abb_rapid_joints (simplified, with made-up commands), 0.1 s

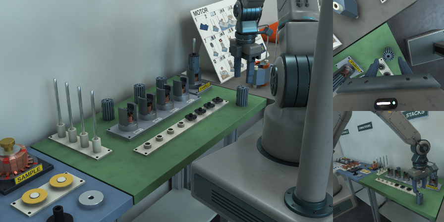R joints 44 38 9 101 -9 41 73, 476 -316 884, 0 -1 -100, -98 21 0, 54. Torso joints 521. Camera -407 765 1407, 69 -58 -43, -65 -76 -1
MoveAbsJ [43.8,38.4,9.1,101.1,-9.0,41.0,72.5], v10, fine, tool0;
g_MoveTo 54.2;
Set_torso [521.4];

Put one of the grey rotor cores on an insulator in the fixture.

MoveAbsJ [44.1,39.9,9.3,100.8,-9.3,40.3,71.1], v80, fine, tool0;
